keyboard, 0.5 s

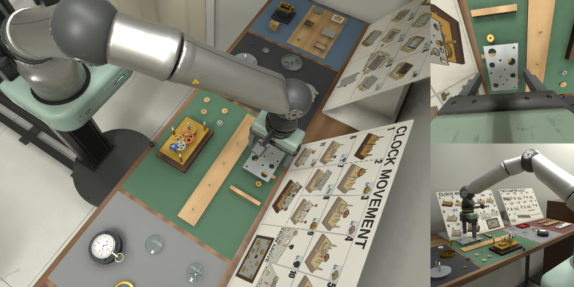R 146 690 331, -1 100 -2, -83 0 55, 92. Base. Camera 1586, 1 89 46, 100 -1 0

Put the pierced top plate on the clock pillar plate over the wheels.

> d1 f3
